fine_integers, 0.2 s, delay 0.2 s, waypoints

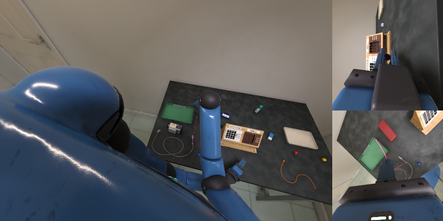R 509 152 282, 37 14 -92, -21 -95 -22, 0. L 519 -177 56, 93 -23 -28, -28 4 -96, 18. Base. Camera 86 47 855, 44 37 -81, 65 -76 0
50921,15207,28233,-28841,3664,-5330,6,51927,-17740,5621,-12924,15968,-12268,1834,0,0,0

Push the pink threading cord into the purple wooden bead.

50921,15207,29633,-28702,3784,-5543,0,51920,-17795,5631,-12951,15934,-12290,20,-4,54,-1
